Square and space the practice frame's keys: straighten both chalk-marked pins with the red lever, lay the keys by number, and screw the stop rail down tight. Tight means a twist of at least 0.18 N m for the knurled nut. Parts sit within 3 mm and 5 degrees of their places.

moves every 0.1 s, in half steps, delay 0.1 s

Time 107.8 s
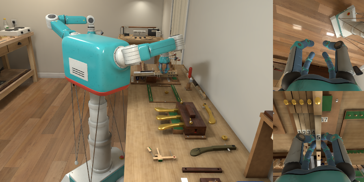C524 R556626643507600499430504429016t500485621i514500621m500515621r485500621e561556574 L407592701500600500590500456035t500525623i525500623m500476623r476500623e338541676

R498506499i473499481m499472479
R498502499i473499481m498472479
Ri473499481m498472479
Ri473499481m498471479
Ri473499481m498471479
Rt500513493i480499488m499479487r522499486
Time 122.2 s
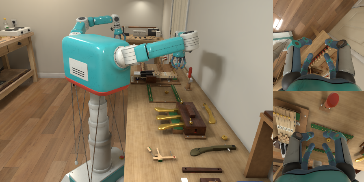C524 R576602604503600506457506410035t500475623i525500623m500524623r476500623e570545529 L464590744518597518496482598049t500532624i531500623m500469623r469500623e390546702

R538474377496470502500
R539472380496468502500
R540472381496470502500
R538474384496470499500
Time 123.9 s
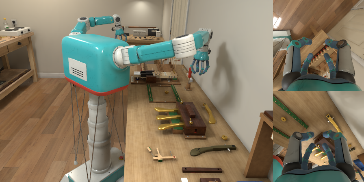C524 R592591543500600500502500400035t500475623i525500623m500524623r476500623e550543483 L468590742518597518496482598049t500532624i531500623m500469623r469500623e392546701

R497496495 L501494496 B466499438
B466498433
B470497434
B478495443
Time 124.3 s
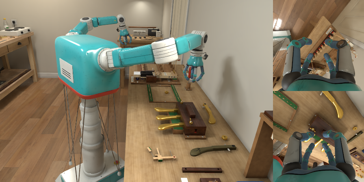C524 R575591512500600500488500401035t500475623i525500623m500524623r476500623e526542459 L480589727521597516509482598049t500532624i531500623m500469623r469500623e399546698

B488494455
B498494468
L503500502 B505494475
R502498504 B511493473
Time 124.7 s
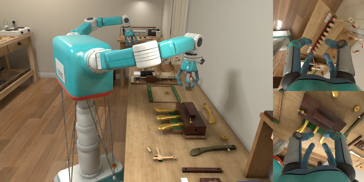C524 R564591493500600500477500403035t500475623i525500623m500524623r476500623e509542445 L493589716522596514520482596049t500532624i531500623m500469623r469500623e410546697

B516492469
B521491466
B526490460
R500498500 B529489453
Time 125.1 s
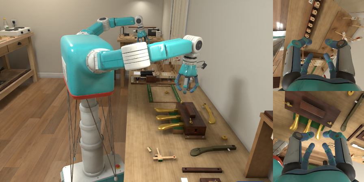C524 R559591477500600500463500407035t500475623i525500623m500524623r476500623e499543438 L522589709524597510534482592049t500532624i531500623m500469623r469500623e437546701

B530487449
R500498497 B530485449
L500498497 B529483451
B527481456
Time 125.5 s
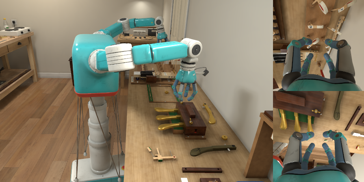C524 R551591454500600500442500418035t500475623i525500623m500524623r476500623e480542430 L569589688526597504555482582049t500532624i531500623m500469623r469500623e490546700

L500498500 B524480464
B519478475
R500498500 B513476487
L493496502 B507475499
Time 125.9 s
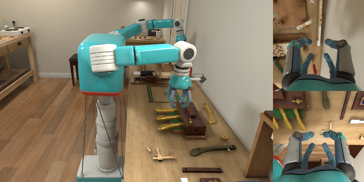C524 R543591442500600500430500428035t500475623i525500623m500524623r476500623e472542429 L597590670526597500567482572049t500532624i531500623m500469623r469500623e515546696

B502473512
R495496503 L492494504
R498496503
hold
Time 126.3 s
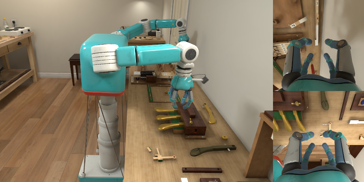C524 R546591443500600500431500428035t500475623i525500623m500524623r476500623e475543429 L598590672526597500566482573049t500532624i531500623m500469623r469500623e515546696

hold
L500498500
R497496500
hold
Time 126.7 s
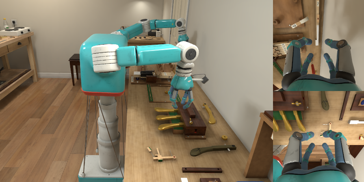C524 R545591442500600500431500428035t500475623i525500623m500524623r476500623e474543429 L598590671526597500566482573049t500532624i531500623m500469623r469500623e516546696

hold
hold
L508514496 B500500500
L516532492
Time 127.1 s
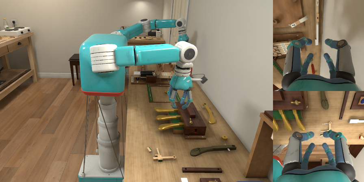C524 R545591442500600500430500428035t500475623i525500623m500524623r476500623e473543429 L599590670526597500567482572049t500532624i531500623m500469623r469500623e517546696

L526550487
L534566489
L537584486500502500500
L534592486
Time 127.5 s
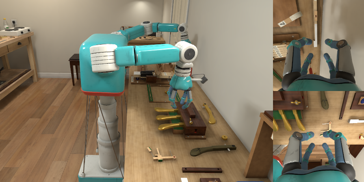C524 R545591442500600500430500428035t500475623i525500623m500524623r476500623e473543429 L604601668526597500567482572049t500532624i531500623m500469623r469500623e522552692

L526590490
L515582494
L507568495
L501552498
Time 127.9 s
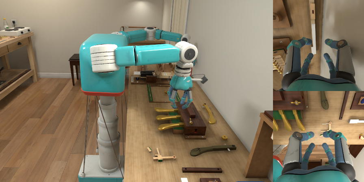C524 R545591442500600500430500428035t500475623i525500623m500524623r476500623e473543429 L610623665526597500567482572049t500532624i531500623m500469623r469500623e528564687

L500536500
L500524500
hold
L497500500
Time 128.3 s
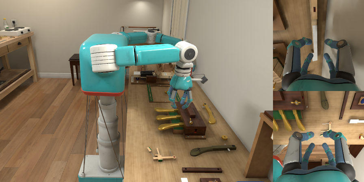C524 R545591442500600500430500428035t500475623i525500623m500524623r476500623e473543429 L611631665526597500567482572049t500532624i531500623m500469623r469500623e528567686

hold
hold
L500508500502502501500
L501520498
